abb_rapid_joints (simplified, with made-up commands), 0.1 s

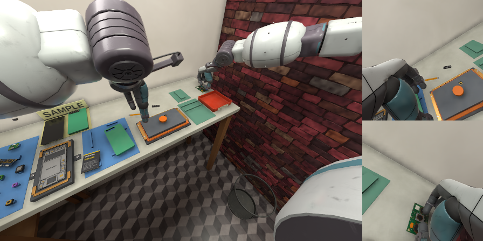R joints -14 109 36 97 77 -41 39, 784 -546 20, -1 -1 -100, 99 -11 -1, 10, tips 24 37 133, 26 80 135, 8 55 93. L joints 135 22 -85 126 64 -102 102, 597 -97 155, 2 0 -100, -100 -4 -2, 60, tips 21 -18 153, 34 -99 155, 9 -98 154. Torso joints 276. Base. Camera 248 -43 427, 60 -38 -70, -53 -85 0
T_ROB_R: MoveAbsJ [-14.5,109.5,35.6,97.0,76.9,-40.7,38.9], v10, fine, tool0;
T_ROB_R: g_MoveTo 10.2;
T_ROB_R: Set_thumb [24.1,36.7,133.2];
T_ROB_R: Set_index [25.9,79.9,135.3];
T_ROB_R: Set_middle [8.2,54.6,92.6];
T_ROB_L: MoveAbsJ [134.9,21.8,-85.1,125.6,63.9,-101.5,102.1], v10, fine, tool0;
T_ROB_L: g_MoveTo 59.9;
T_ROB_L: Set_thumb [21.0,-18.1,153.3];
T_ROB_L: Set_index [34.0,-98.6,154.8];
T_ROB_L: Set_middle [9.3,-98.2,154.1];
Set_torso [275.5];
Set_base [0.0,0.0,0.0];

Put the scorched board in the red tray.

T_ROB_R: MoveAbsJ [-15.6,110.5,35.7,96.0,77.4,-39.6,38.9], v50, fine, tool0;
T_ROB_R: g_MoveTo 10.4;
T_ROB_R: Set_thumb [24.2,36.4,133.2];
T_ROB_R: Set_index [25.8,80.0,135.2];
T_ROB_R: Set_middle [8.1,54.6,92.5];
T_ROB_L: g_MoveTo 60.2;
T_ROB_L: Set_thumb [21.1,-18.6,153.1];
T_ROB_L: Set_index [34.0,-98.5,154.8];
T_ROB_L: Set_middle [9.3,-98.3,154.0];
